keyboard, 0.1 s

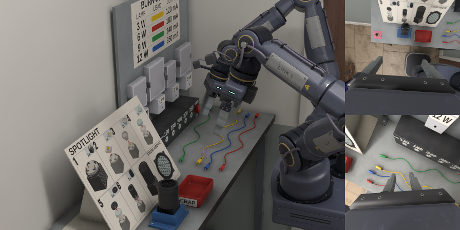R 97 778 1876, -37 93 -5, -13 0 99, 37. L 123 585 1330, -27 95 12, 40 0 92, 110. Base. Camera 926, -1 39 92, 100 2 0

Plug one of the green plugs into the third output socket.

R> a10 f7 s14 q6 x7
